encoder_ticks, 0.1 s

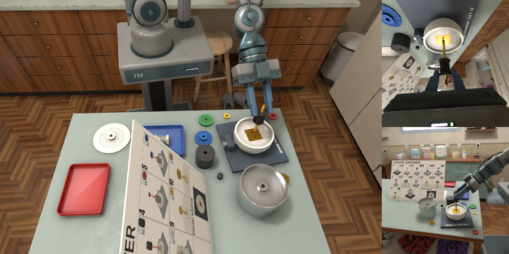R joints -96 40 -70 130 -30 -9 75, 520 242 154, 77 2 -64, -3 100 0, 31. Torso joints 526. Base. Camera 892 -24 627, -59 13 -80, 20 98 1
955,2500,1250,3526,1711,1944,2901,31,526,0,0,2048

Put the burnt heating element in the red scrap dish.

920,2407,1216,3508,1681,2023,2868,0,526,0,0,2048
